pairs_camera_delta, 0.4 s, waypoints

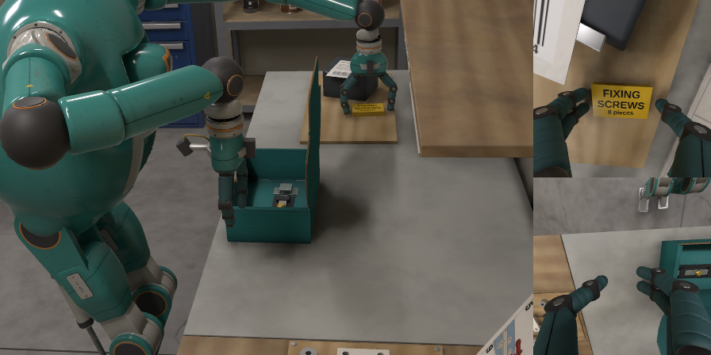R -58 53 1261, 5 87 49, 12 -49 86, 40, tips 0 -29 145, 12 28 146, -12 28 147. L 257 -181 1879, 6 87 49, 100 -3 -7, 93, tips 0 56 146, 12 -54 147, -12 -55 147. Base. Camera 1602, -6 -87 -49

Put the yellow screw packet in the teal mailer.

R: position x=+0 y=+0 z=+0 grip=-1 thumb thumb_x=+0 thumb_y=+0 thumb_z=+0 index index_x=+0 index_y=+0 index_z=+0 middle middle_x=+0 middle_y=+0 middle_z=+0 | L: position x=+0 y=+0 z=+0 grip=-12 thumb thumb_x=+0 thumb_y=-6 thumb_z=+0 index index_x=+0 index_y=+7 index_z=+0 middle middle_x=+0 middle_y=+7 middle_z=+0
